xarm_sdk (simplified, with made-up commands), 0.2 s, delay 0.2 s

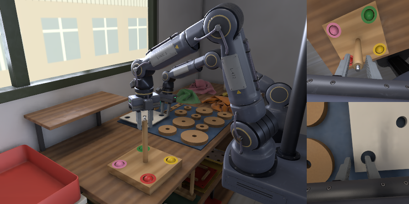R 654 -177 50, 0 17 -98, 100 0 0, 32. L 433 291 206, -1 0 -100, -47 -88 0, 34. Base. Camera -85 923 591, 57 -75 -34, -80 -60 0
right.set_servo_cartesian([654.3, -177.4, 50.0, -179.9, -10.0, 90.3])
right.set_gripper_position(245)
left.set_servo_cartesian([433.2, 290.7, 206.2, -180.0, 0.5, -27.9])
left.set_gripper_position(263)
base.move(0.0, 0.0, 0.0)

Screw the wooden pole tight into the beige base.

left.set_servo_cartesian([433.1, 290.2, 206.5, -179.9, 0.0, -28.3])
left.set_gripper_position(123)
